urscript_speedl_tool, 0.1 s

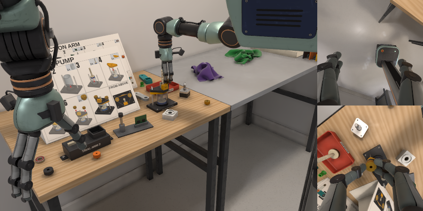R 14 468 1208, 0 100 0, 20 0 -98, 17, tips 0 -17 145, 12 17 146, -12 17 147. L -205 320 421, 0 100 0, 45 0 89, 126, tips 0 75 145, 12 -74 147, -12 -74 147. Base. Camera 586, -2 45 90, 100 5 0

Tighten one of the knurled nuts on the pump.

speedl(in_tool([0.003, 0.004, 0.005, -0.01, 0.00, 2.00]), a=5) # right
rq_move(251) # right
set_thumb([0.000, 0.011, 0.000]) # right
set_index([0.000, -0.011, -0.002]) # right
set_middle([0.000, -0.015, 0.005]) # right
speedl(in_tool([0.000, 0.000, 0.000, 0.00, 0.00, 0.00]), a=5) # left
rq_move(0) # left
set_thumb([0.000, 0.000, 0.000]) # left
set_index([0.000, 0.000, 0.000]) # left
set_middle([0.000, 0.000, 0.000]) # left
set_base([0.000, 0.000, 0.00])
